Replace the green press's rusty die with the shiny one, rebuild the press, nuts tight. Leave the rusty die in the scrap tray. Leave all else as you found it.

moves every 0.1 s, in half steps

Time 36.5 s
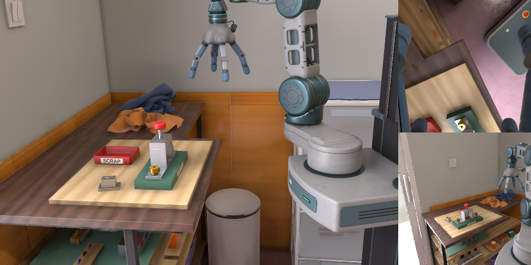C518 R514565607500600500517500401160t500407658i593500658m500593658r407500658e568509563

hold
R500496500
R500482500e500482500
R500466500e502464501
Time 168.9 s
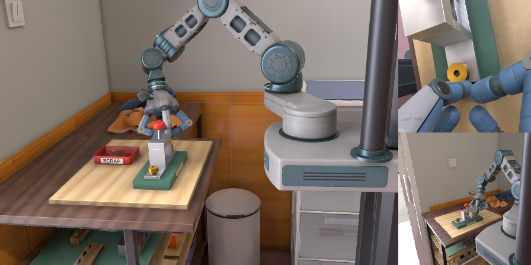C518 R473608559516587453472550582000t500501656i521500625m500521625r480500625e513508581

R479500524
R450502490t500499501
R467502465
R523498480
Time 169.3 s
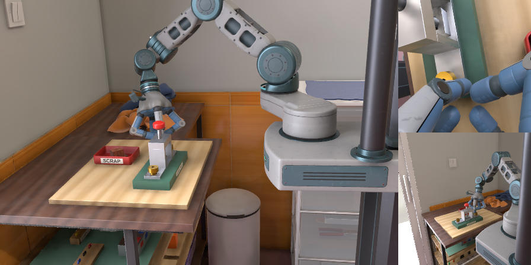C518 R467609556517587453471550582002t500500658i521500625m500521625r480500625e509510581

R560498513
R536498532
R477500523
R450504490
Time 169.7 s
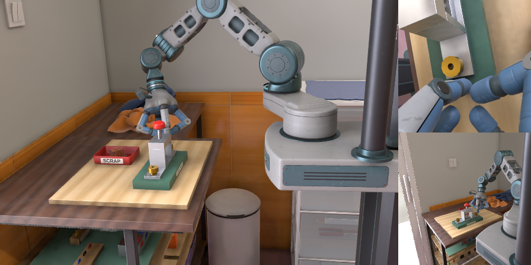C518 R469609561516587453472550582002t500500658i521500625m500521625r480500625e512508582

R468502463
R523498480
R559498512
R534500531e527500518
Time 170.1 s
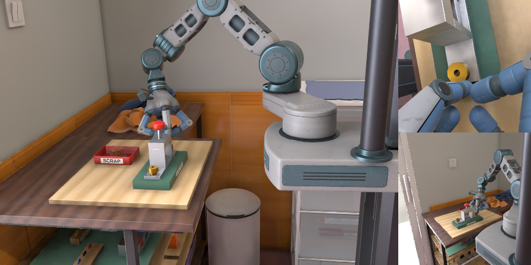C518 R473608559516587453472550582000t500501657i521500625m500521625r480500625e513507581

R481500525e488520516
R465502516
hold
hold
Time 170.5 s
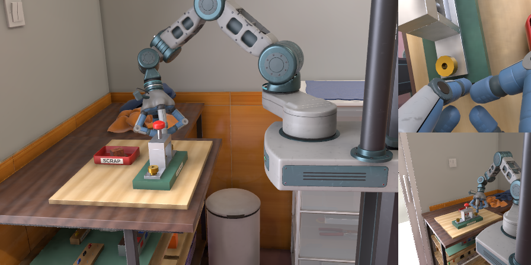C518 R469608562516587453471550582002t500500658i521500625m500521625r480500625e511510583

hold
R487500475
R483500457
R521500476
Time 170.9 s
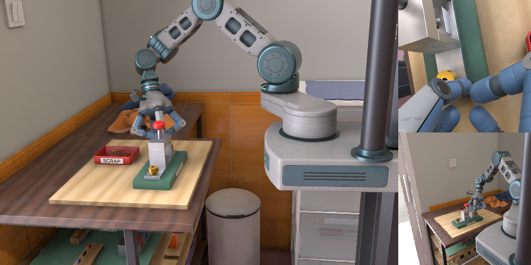C518 R467609556517587453471550582002t500500658i521500625m500521625r480500625e509509581

R559500512
R537500533
R481500528
R464502515
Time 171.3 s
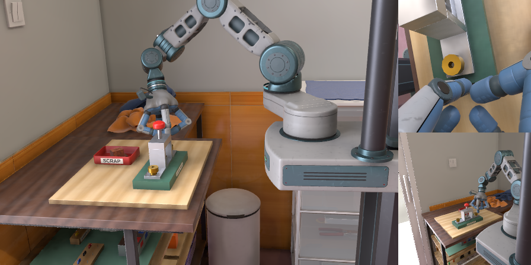C518 R470609562516587453471550582002t500500658i521500625m500521625r480500625e512508583

hold
hold
R500500500
hold
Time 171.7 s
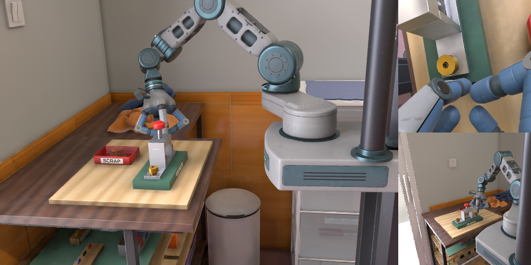C518 R469609562516587453471550582002t500500658i521500625m500521625r480500625e511509583

hold
R485500476
R478500456
R517500475e517494490
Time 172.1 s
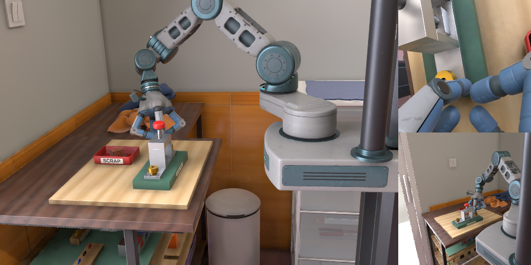C518 R467609556517587453471550582002t500500658i521500625m500521625r480500625e508509581

R559500512e548486509
R536498532
R479500527
R464502515
